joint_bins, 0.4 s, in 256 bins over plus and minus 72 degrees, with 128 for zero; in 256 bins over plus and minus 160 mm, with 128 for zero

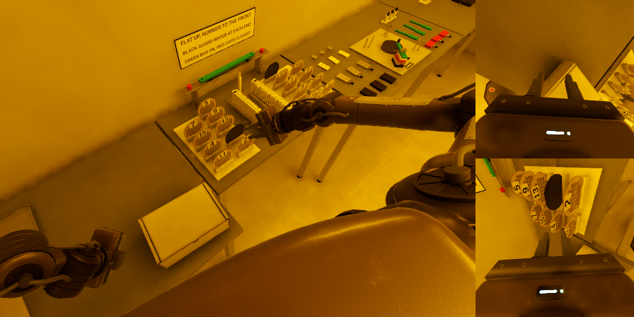R joints 45 74 -78 95 -16 6 -7, 545 -315 187, 58 44 -68, -71 -15 -69, 22. L joints 87 53 -126 126 -42 -43 17, 384 170 173, 39 -5 -92, 68 -65 33, 42. Torso joints 899. Base. Camera 116 -38 797, 49 -26 -83, -47 -88 0

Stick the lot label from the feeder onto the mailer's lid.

128 128 128 128 128 128 128 51 128 128 128 128 128 128 128 98 128 152 165 146
